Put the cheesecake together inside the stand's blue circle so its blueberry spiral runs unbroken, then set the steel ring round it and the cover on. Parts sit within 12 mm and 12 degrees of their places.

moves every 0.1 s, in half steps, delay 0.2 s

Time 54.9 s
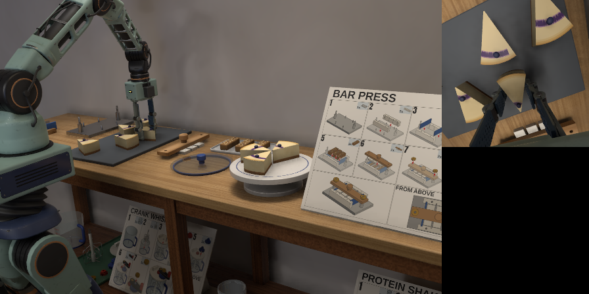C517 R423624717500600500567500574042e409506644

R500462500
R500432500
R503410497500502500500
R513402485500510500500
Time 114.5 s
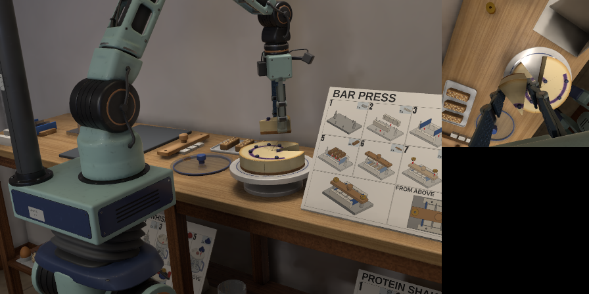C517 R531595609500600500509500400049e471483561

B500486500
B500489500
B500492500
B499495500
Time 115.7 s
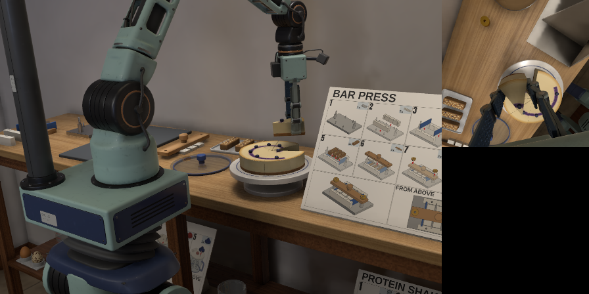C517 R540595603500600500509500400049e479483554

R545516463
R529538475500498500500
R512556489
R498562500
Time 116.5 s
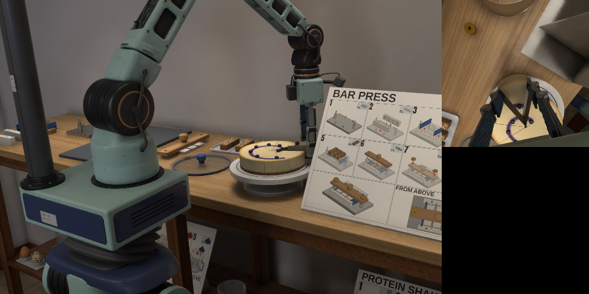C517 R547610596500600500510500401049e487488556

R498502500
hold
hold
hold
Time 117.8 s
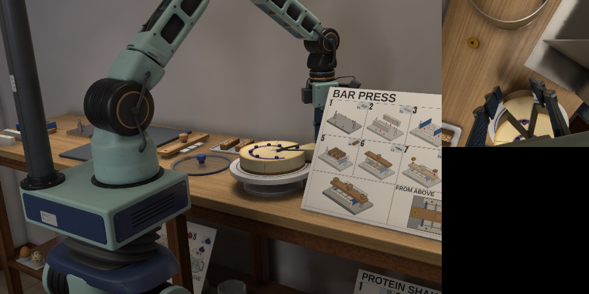C517 R557612597499600500509500400056e494495559

hold
R498500498
R485500497
R470500496
R458500497
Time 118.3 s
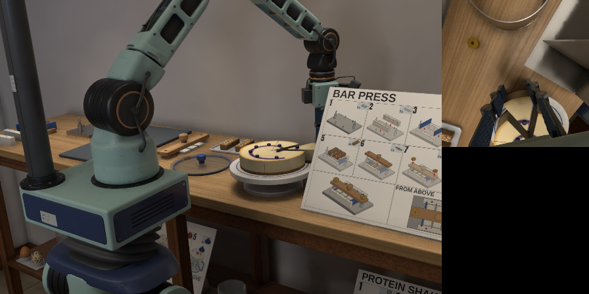C517 R557612597500600500509500400048e493494558

R456500498
R467500497
R479500499
R490500500
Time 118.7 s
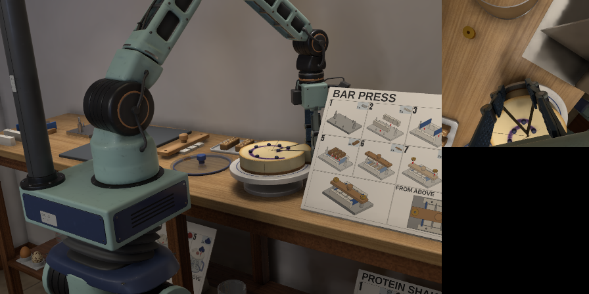C517 R548612596500600500509500400048e488490557

hold
hold
hold
R504488501
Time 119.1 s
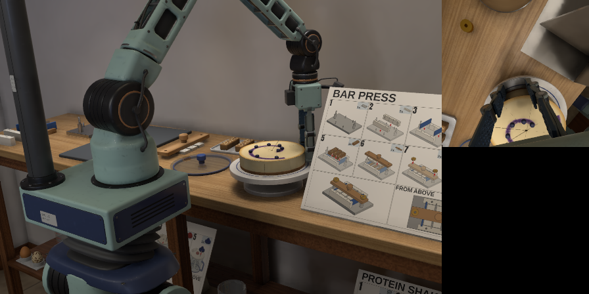C517 R546612596500600500509500400048e488489557

R508474500
R506454499
R504440501500498500497
R514426507500490500500
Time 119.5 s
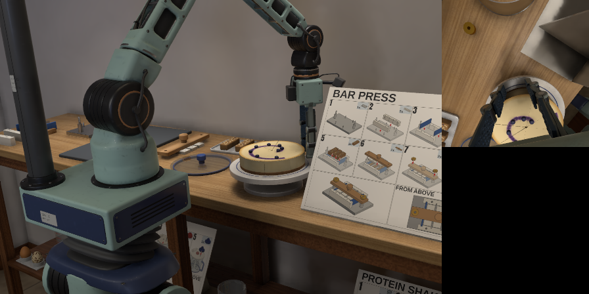C517 R547608596500600500509500400048e487488557

R529426512500478500491
R558452522500458500500
R581482531498442500493
R595498530498434502500
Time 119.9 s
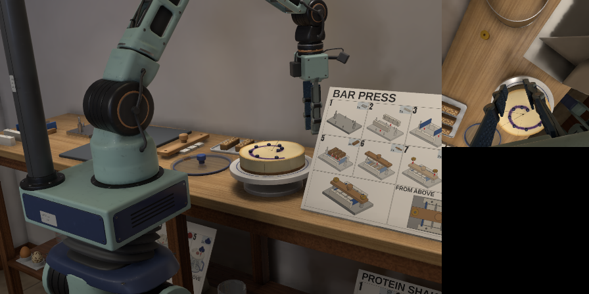C517 R552593598501600501521500402036e485485553

R597502521500432500500
R595502503502434500500
R594504489502434500500
R594520481502436500500
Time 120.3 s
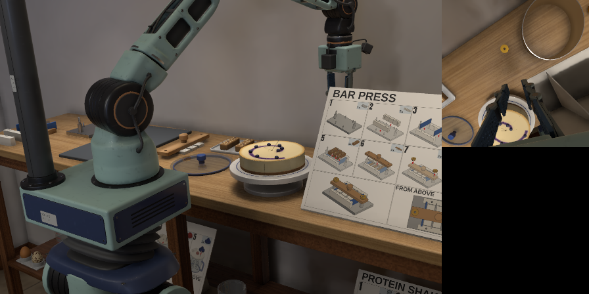C517 R574592603499600500569500428032e503501556

R585540477500442500500
R558566485500460498500
R529578493502480498500
R508566498502492498500
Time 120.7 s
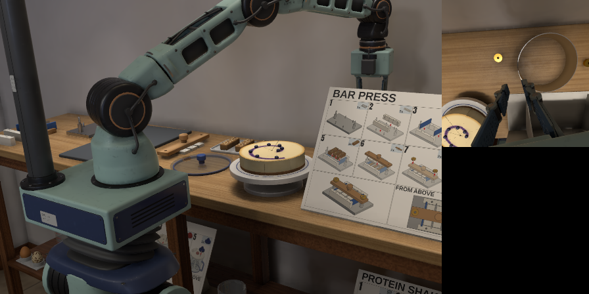C517 R591600599499600499592501461032e516519555

R502544500
R500520502
hold
hold
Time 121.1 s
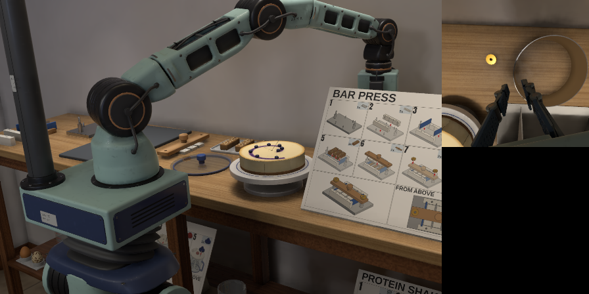C517 R593610598500600500593500464032e518522556

hold
R498508500
R498518500
R498530500
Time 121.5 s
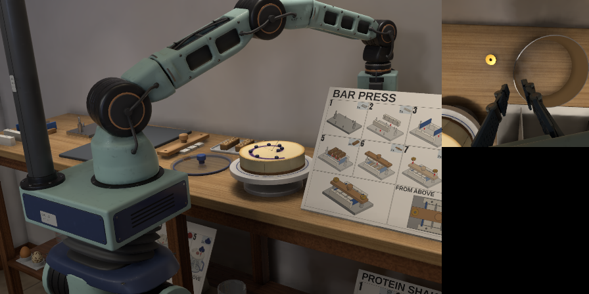C517 R592610599500600500593500464032e518522556

R500534500
R500530500
R500518500500500500468
hold
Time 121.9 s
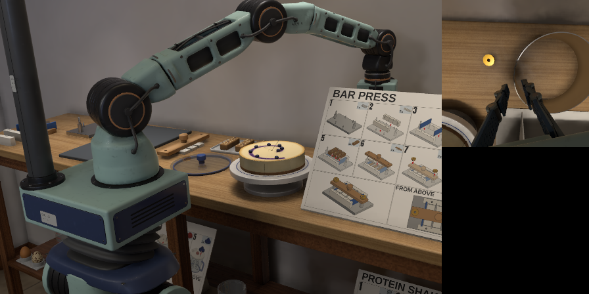C517 R592617599500600500593500464032e519525556

R500502500
hold
hold
hold
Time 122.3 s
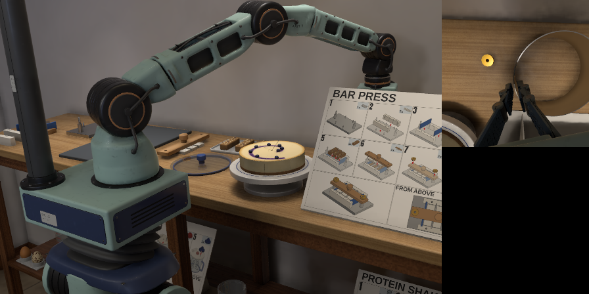C517 R592618599500600500593500464003e519525556

hold
hold
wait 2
R500484500
R500464500
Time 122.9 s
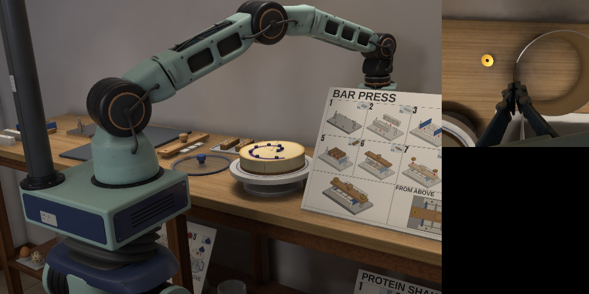C517 R592618598500600500593500464002e519525556

R502434500
R500412500
R497400503500502498500
R490402510500504498500
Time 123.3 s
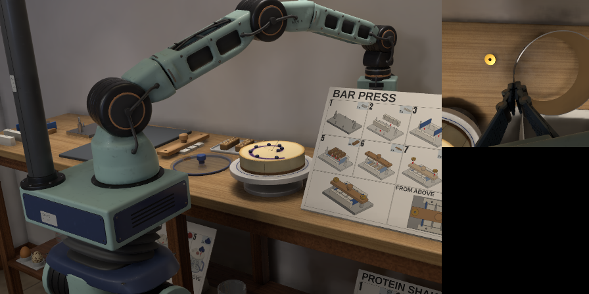C517 R592611598499600500593501464002e518522556

R469412525500512498500
R446424543500522498500
R425446560498530498500
R412470571498536500500
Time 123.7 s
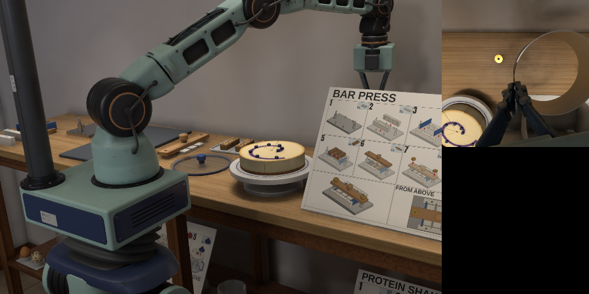C517 R589591601500600500592500460002e514515556

R406490575500538500500
R399496572500538500500
R392498565500540500500
R390498556500542498500
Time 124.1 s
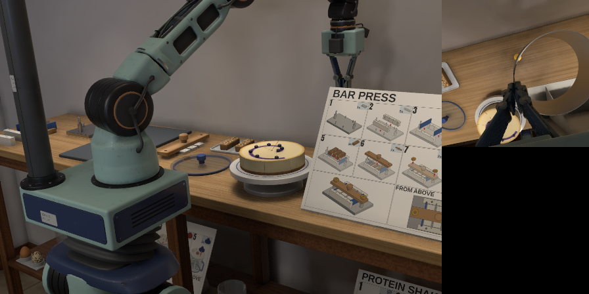C517 R571583615500600500578500438002e502504561

R383498543500544498500
R382496523500542500500
R381498492500538500500
R391498461498534500500
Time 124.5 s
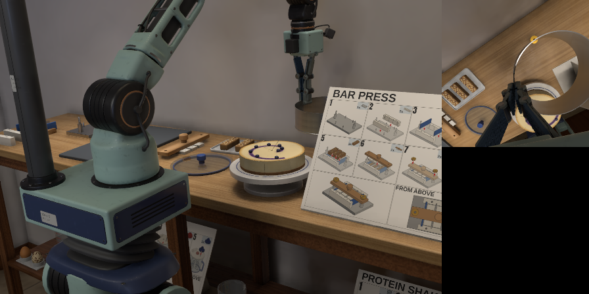C517 R547583627501600500555500416002e487494565

R405506442498528500500
R429516438498520500500
R457524456
R481524480497504503500
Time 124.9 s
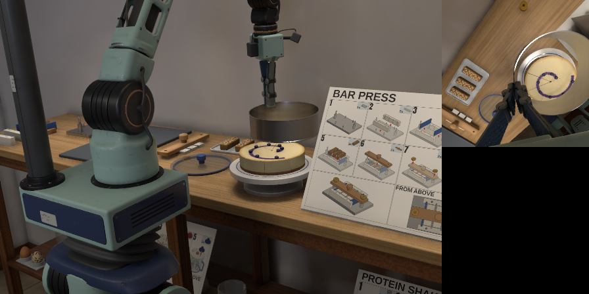C517 R523584621501600501531501405002e471481557

R497514497
R500506500
hold
hold
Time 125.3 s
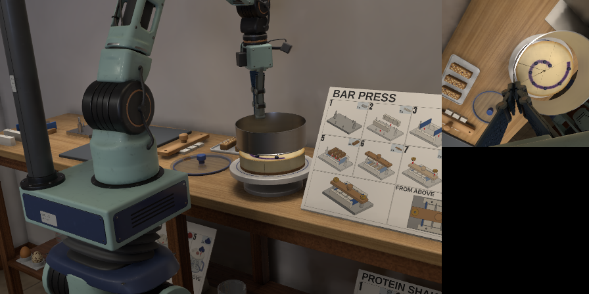C517 R517589615500600500526500403002e468478554

R498506498
R498514498
R498526498
R500534500
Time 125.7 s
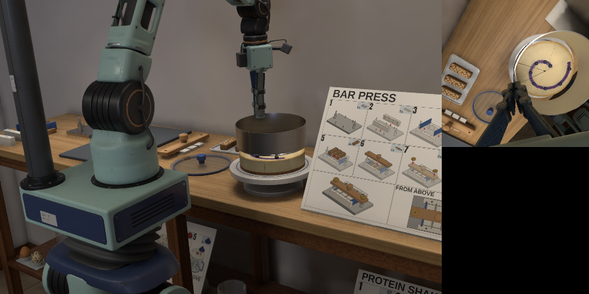C517 R517590615500600500526500403002e469479554

R500540500
R500538500
R500534498
R500526500
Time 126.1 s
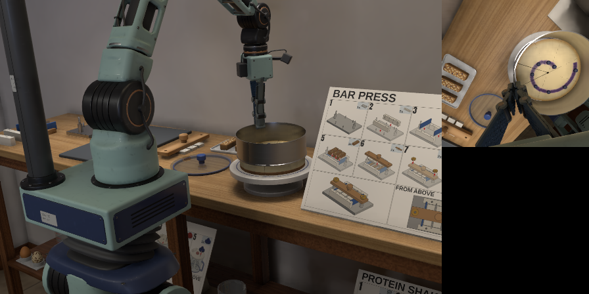C517 R517598615500600500526500403002e471481557

R500518500
R500512500500500500510
R500506500500500500508
hold
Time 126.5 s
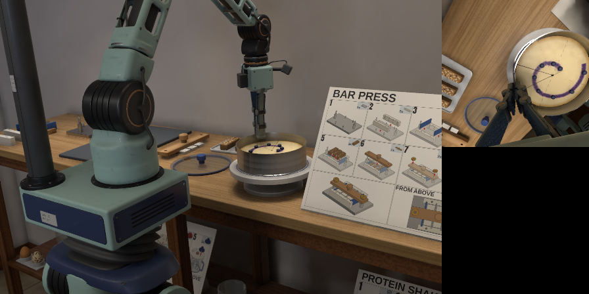C517 R517603615500600500526500403002e472482559

hold
hold
hold
R500478500
R498456500500500500506
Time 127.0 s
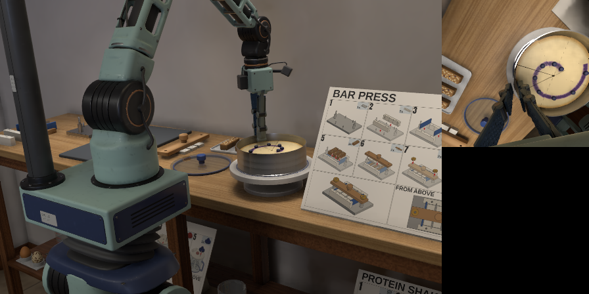C517 R517604615500600500526500403014e472483560

R487444507
R470446521500500500522
R438460543
R411480559500500500523
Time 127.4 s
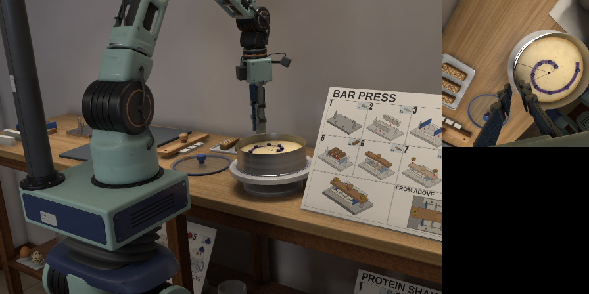C517 R516596616500600500526500403020e469480557

R399494570
R397500572
R395506571
R400514566500500500500
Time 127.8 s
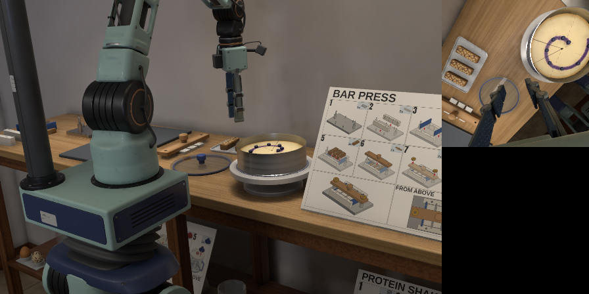C517 R498590627500600500526500403049e462479558

R420546553
R443578539
R472594521
R491594506
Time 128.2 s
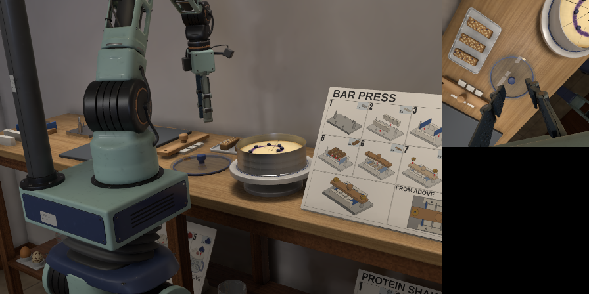C517 R477595641500600499526499403049e456483567

R500574500
R502546498
R500520498
hold
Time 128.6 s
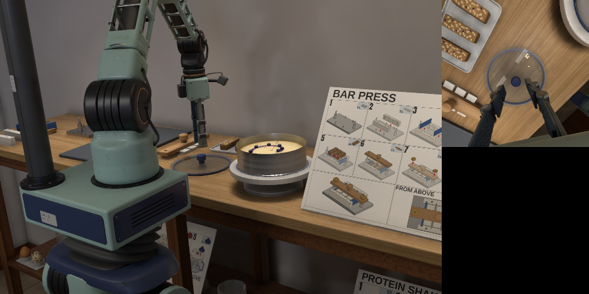C517 R474614644500600499526499403049e457490576

hold
hold
R500508498
R500520498
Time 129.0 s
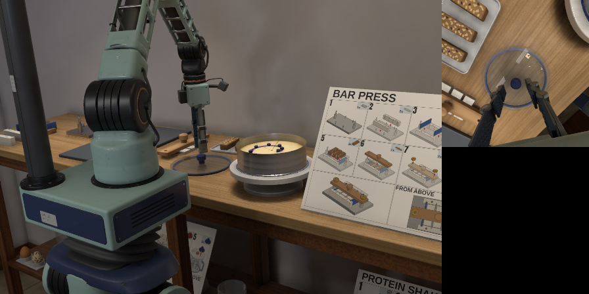C517 R473616644500600500526500403049e457491577

R498534498
R498542498
R500536498
R500522500500500500460
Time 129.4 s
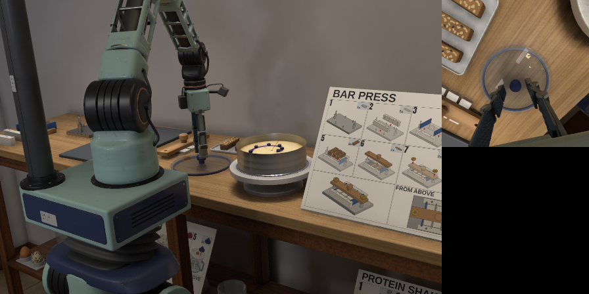C517 R473623643500600500526500403049e457494580

R500508500500500500460
R500502500500500500460
R500500500500500500463
hold
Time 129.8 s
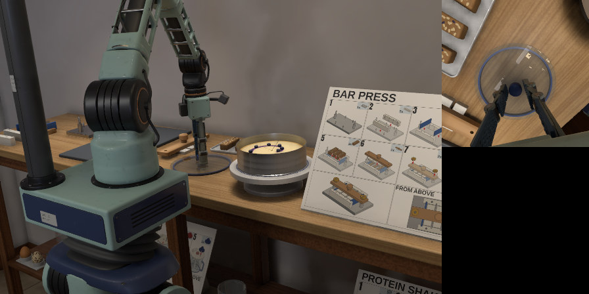C517 R473626643500600500526500403027e458495581

hold
hold
hold
R500484500
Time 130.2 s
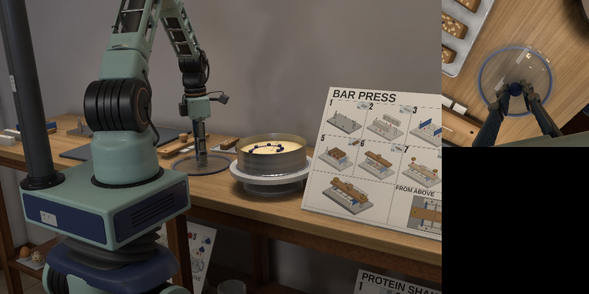C517 R473626643500600500526500403026e458495581

R500464500
R500436500
R500414500
R502404500
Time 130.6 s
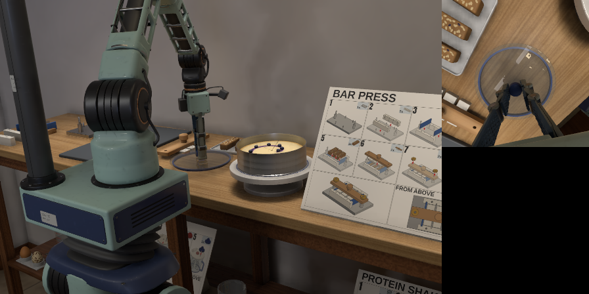C517 R473618643500600500526500403026e457492578

R504402499
R509400496
R520400489
R547420473500500500500
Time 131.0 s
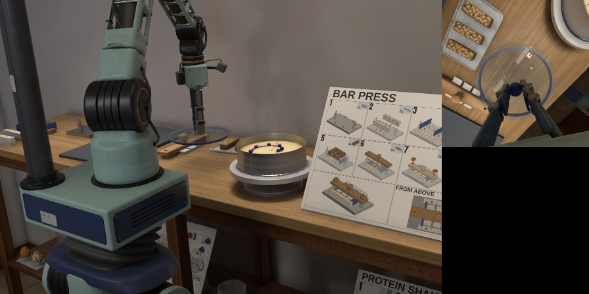C517 R474597643500600500526500403026e455484568

R574446455
R588474437
R594490425
R591500414
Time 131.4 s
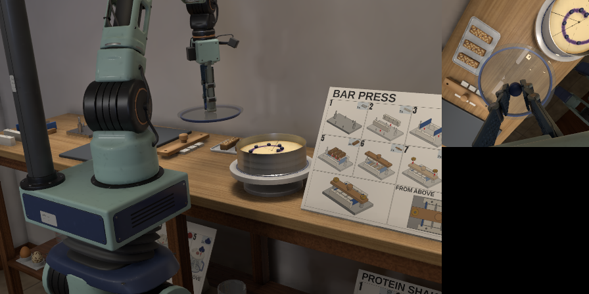C517 R486584636500600500526500403026e457479561

R584500409
R577500405
R572500402
R560500400
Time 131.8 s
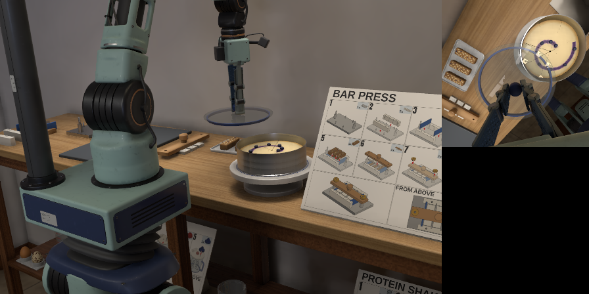C517 R505584617500600501526501403026e462476552

R548502405
R529508430
R516510462
R505508487
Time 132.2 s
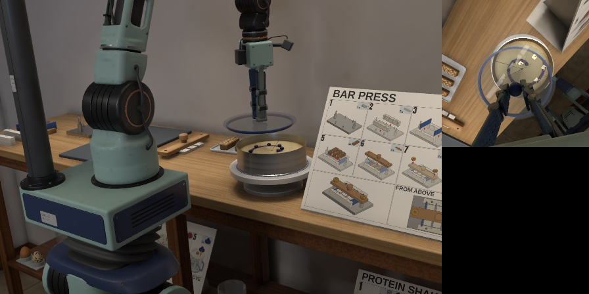C517 R517585597500600501526501403026e463473542

hold
hold
hold
R506506501
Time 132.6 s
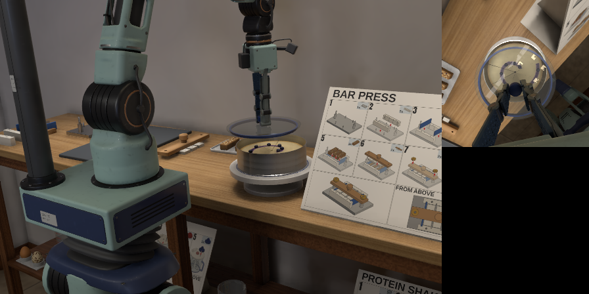C517 R519586594500600500526500403026e463472541

R510514500
R514524499
R516528498
R514528499
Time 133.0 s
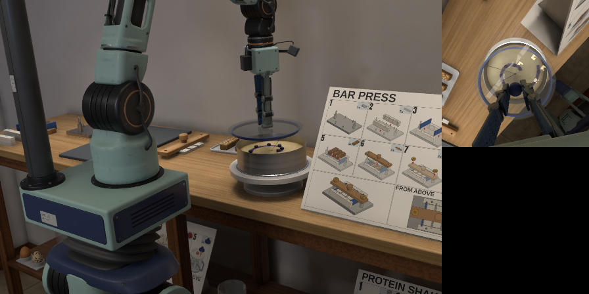C517 R520589593500600500526500403026e465473543

R510528500
R506524501
R502520500
R500514500
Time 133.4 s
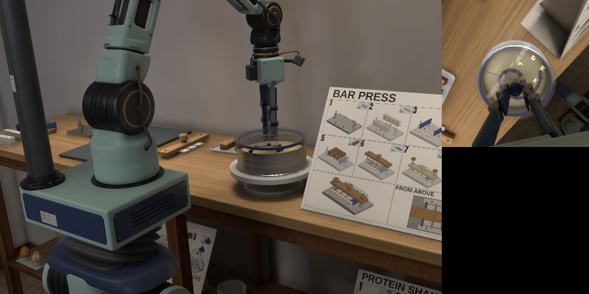C517 R523595593500600500526500403026e468475545

R498510500500500500520
R498506500
hold
hold
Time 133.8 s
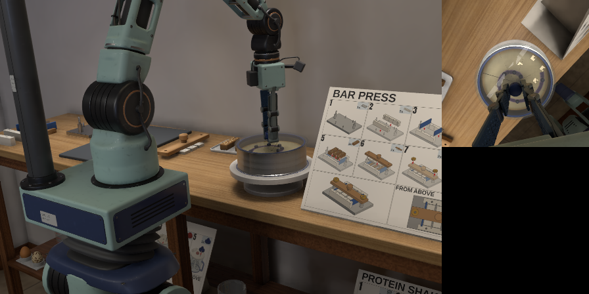C517 R523598593500600500526500403026e469476547

hold
hold
hold
hold
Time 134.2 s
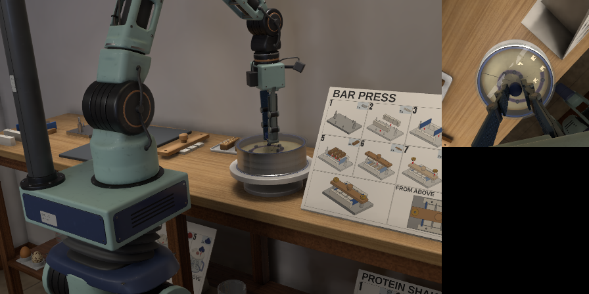C517 R523598594500600500526500403041e469476547

hold
hold
R500484500
R500466500
R498440500
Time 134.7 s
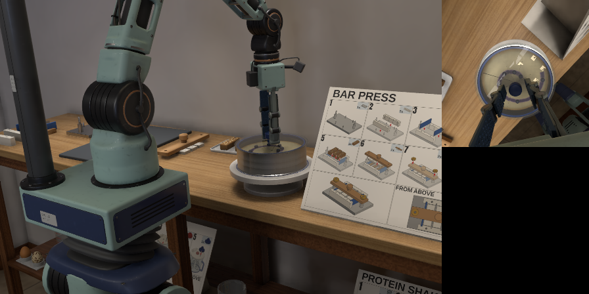C517 R523598593500600500526500403046e469476547

R493424506500500500506
R474426522
R453438537500500500512
R435460549
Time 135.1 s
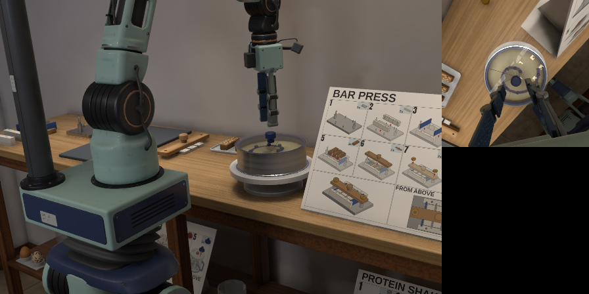C517 R522584594500600500526500403052e465473542

R427476558500500500510
R427486559
R431490557500500502504
R450496540
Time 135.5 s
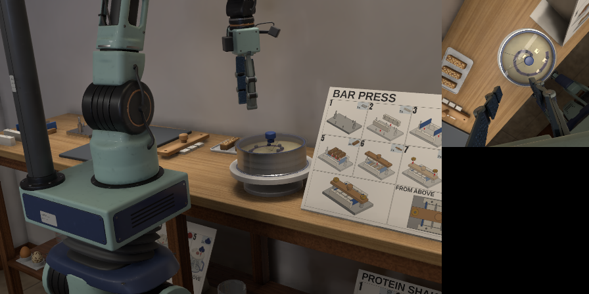C517 R507576605501600500526500403068e459471540

R467498526
R486498511
hold
R500500500
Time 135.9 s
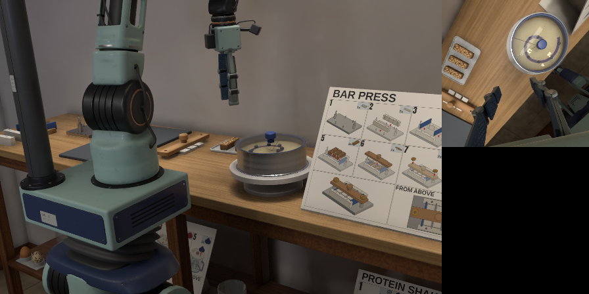C517 R497575613500600500526500403070e457471542

hold
hold
hold
hold
